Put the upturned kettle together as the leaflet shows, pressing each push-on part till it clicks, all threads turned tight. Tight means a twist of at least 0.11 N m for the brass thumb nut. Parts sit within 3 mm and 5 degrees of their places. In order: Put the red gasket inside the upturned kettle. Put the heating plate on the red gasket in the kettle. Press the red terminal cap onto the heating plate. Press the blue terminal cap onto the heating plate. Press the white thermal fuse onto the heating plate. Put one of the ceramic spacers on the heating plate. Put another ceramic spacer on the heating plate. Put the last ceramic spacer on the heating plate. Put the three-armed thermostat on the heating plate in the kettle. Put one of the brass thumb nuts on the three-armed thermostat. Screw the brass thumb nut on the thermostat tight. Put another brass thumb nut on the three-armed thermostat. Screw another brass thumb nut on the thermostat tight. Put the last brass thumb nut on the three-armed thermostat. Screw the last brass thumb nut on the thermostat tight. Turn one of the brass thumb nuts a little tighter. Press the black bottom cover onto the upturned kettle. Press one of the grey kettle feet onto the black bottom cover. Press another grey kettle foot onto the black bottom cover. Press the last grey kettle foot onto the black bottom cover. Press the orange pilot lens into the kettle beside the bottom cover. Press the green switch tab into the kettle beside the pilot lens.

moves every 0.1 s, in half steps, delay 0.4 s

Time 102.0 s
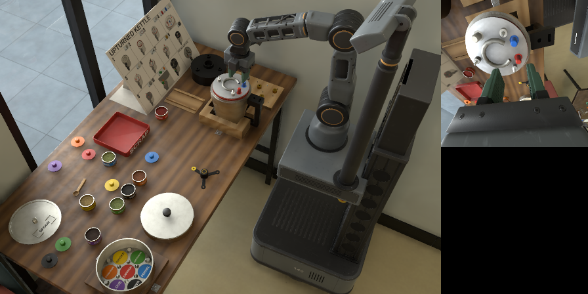C551 R514797566501600501587500451045e592725542

R465546426498466501500
R464548427498466501500
R464552427498464500500
R464556427500464500500
R466558428500466502500
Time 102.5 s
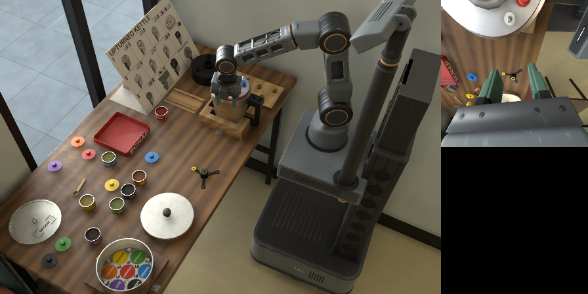C551 R503807543501600501598499482045e583726540

R466564428498466501500
R466568430498466500500
R467572432500468500500
R469574439500472502500
R476568453498480501500
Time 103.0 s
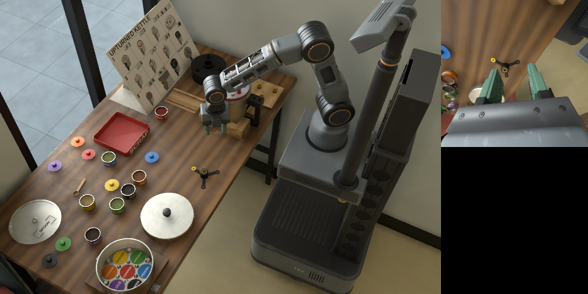C551 R494821522500600501599500515045e568731534

R485558470498486500500
R492544484
R495532495
R498518500500500502500
hold
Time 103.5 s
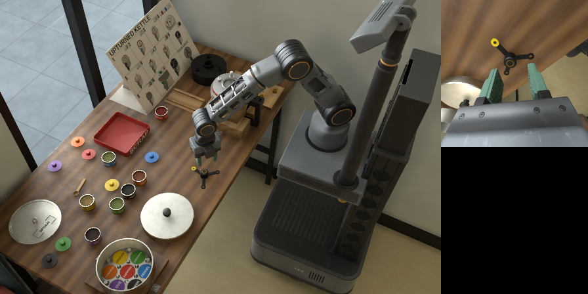C551 R486840505500600500591500541045e553741525

hold
hold
R500512500
R500524498
R500528498
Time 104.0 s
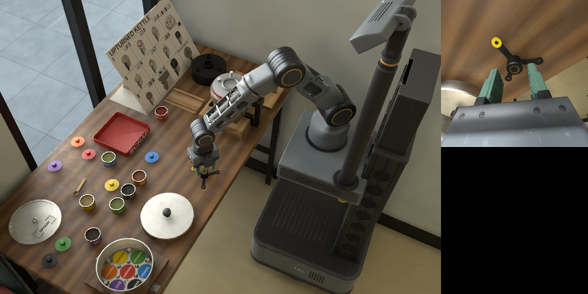C551 R485847503500600500590500544045e549745523

R500526500
R500520500
R500514500
hold
hold
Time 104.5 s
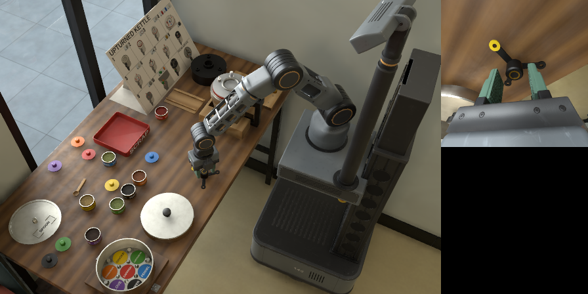C551 R485852503500600500590500544045e547747523

R500500500500500500460
R500500500500500500460
R500500500500500500460
R500500500500500500460
R500500500500500500465
hold
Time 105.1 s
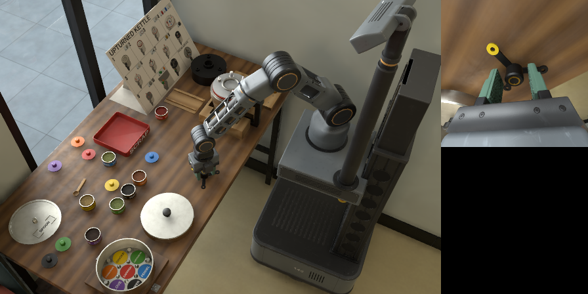C551 R485855503500600500590500544045e546748522

hold
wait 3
R500478502
R500452502
R501424502
R503402505
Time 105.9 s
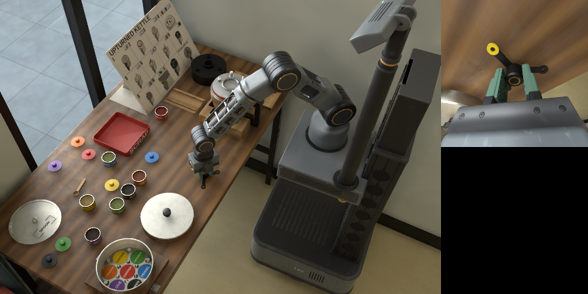C551 R485855503500600500590500544028e546748522

R506392516500498500500
R509394529500496500500
R514402543500496498500
R518410554500496498500
R523418567500494500500
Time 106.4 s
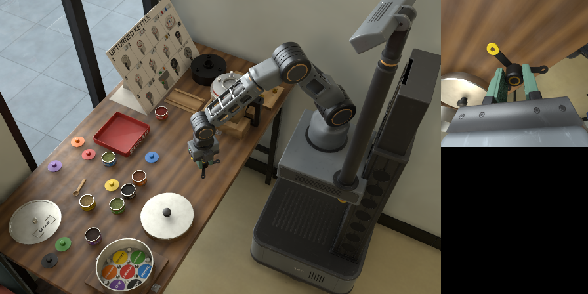C551 R485836504500600500590500544028e552742525

R525424574500494500500
R530434581500494498500
R530444588502494499500
R531452594502494500500
R532458596500494500500
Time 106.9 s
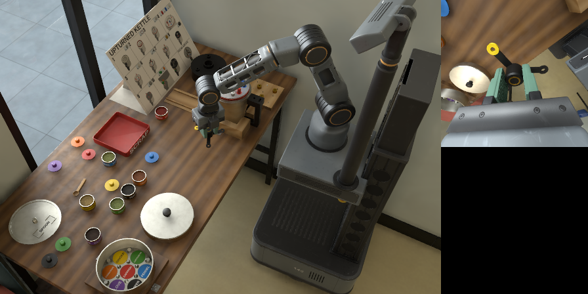C551 R490811518499600499587501548028e567732533

R534468599500496498500
R533478601502496499500
R535488603502494500500
R535500603500494500500
R530520596500496498500
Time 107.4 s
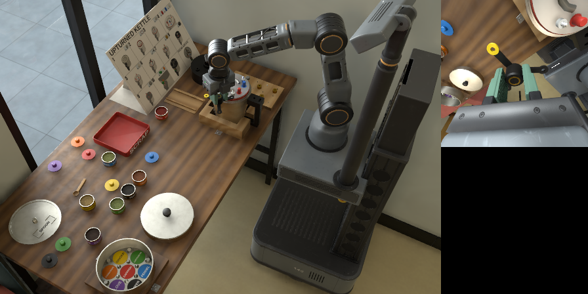C551 R498796543500600499585501553028e580727540

R525536582
R516540553502498500500
R507536522
R501522506
hold
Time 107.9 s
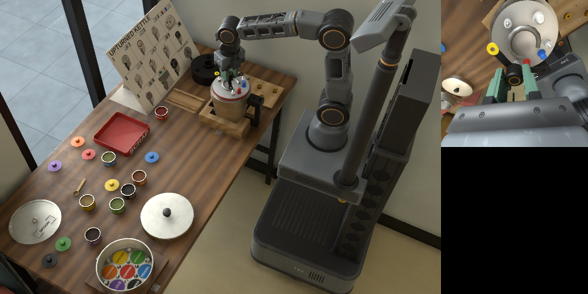C551 R507796570500600499582500557028e586726544

hold
hold
R500504500
R500506500500502498500
R500508500
R500508500
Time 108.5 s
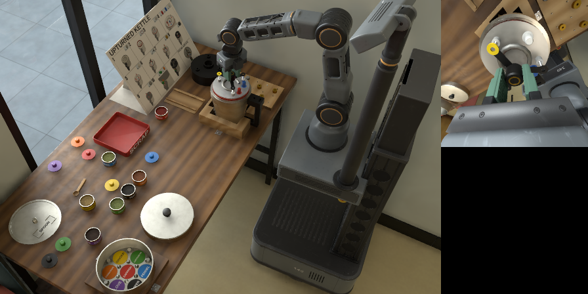C551 R509802575500600500582500557028e584726545

R500510500
R500510500
R500506500
R500502500
hold
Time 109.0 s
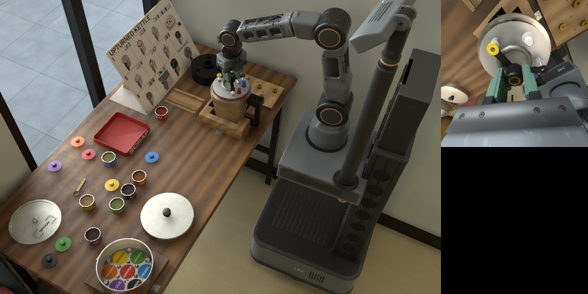C551 R509804575501600500583499556028e584726546

hold
R500506500
R500512500
R500514500
R500510500502500500510
R500504500502500500508
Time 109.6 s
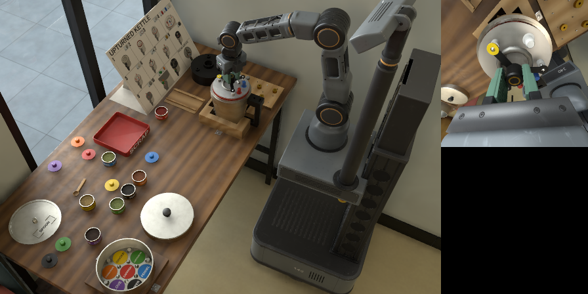C551 R509805575501600500583499557028e583727546

R500502500500500500500
hold
hold
hold
hold
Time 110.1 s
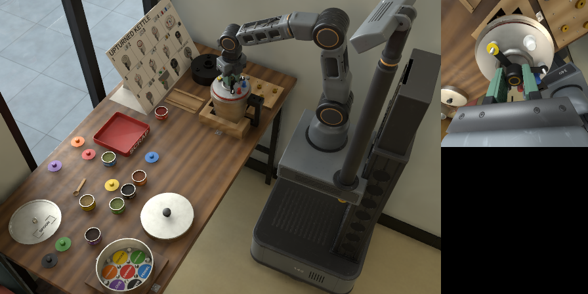C551 R509808575500600501582499557028e582727546

hold
R500482500
R501462502
R505450505500498500500
R511450513500496500491
R527456533500488500500
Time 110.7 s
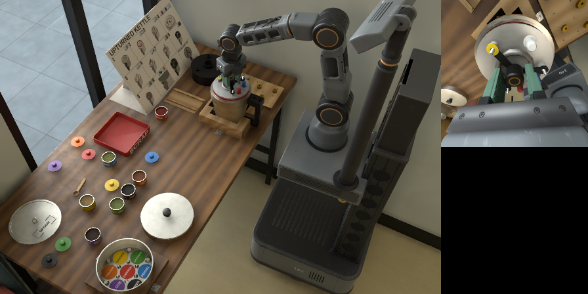C551 R509808575501600501582499557036e582727546

R545468554500482500500
R556492567500478500500
R561516572500474500500
R559538572500470498500
R555552569500470498500
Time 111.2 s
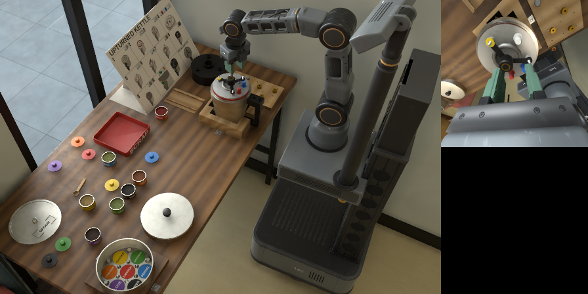C551 R513795580500600501579499562036e587726545

R549566561500470500500
R546574554500470500500
R540582549500468498500
R533588541500470500500
R527594533500472500500
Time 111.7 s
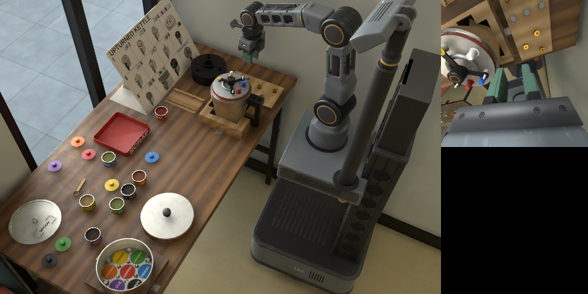C551 R529803600500600500560500580027e590725547

R523596526502474500500
R514594518502476500500
R508584510500482500500
R503562503500490498500
R502538500
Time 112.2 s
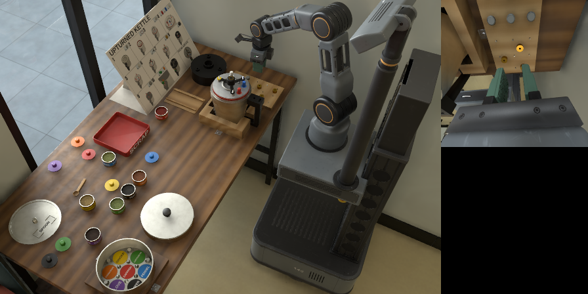C551 R538827611500600499535501594027e584728557

R500518500
hold
hold
hold
R500512500500500502500
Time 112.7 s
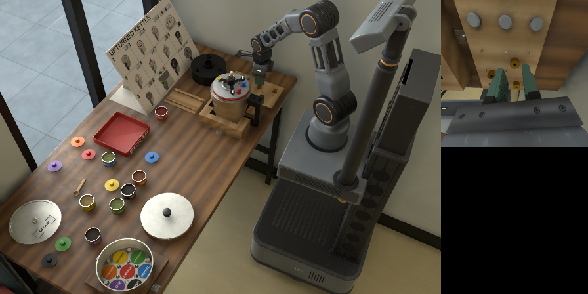C551 R540844613501600500524500597027e577733567

R500524500
R500528500
R500526500
R500520500
R500514500
hold
